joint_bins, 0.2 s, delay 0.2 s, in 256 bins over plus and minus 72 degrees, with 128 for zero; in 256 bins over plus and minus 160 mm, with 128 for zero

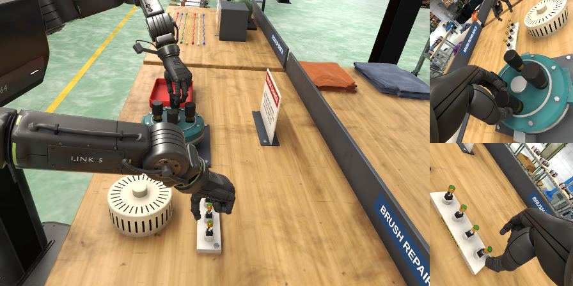R joints 96 38 -110 65 111 -42 -16, 675 -217 973, 0 0 -100, 81 58 0, 30, tips 13 10 105, 12 69 105, 5 37 62, -9 33 56, -18 33 50. L joints 115 57 -119 120 82 -44 26, 486 158 1013, -2 1 -100, -77 64 2, 22, tips 11 -22 104, 20 -57 105, 5 -57 105, -8 -34 51, -18 -34 46. Torso joints 728. Base. Camera 732 -655 1435, -12 82 -56, 98 19 7

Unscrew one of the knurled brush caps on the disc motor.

128 128 128 128 128 128 128 97 128 128 128 128 128 128 128 128 128 128 128 128 128 128 128 132 112 124 125 133 104 174 29 128 132 129 128 127 128 128 127 128 128 127 127 128 127 127 129 128 128 128
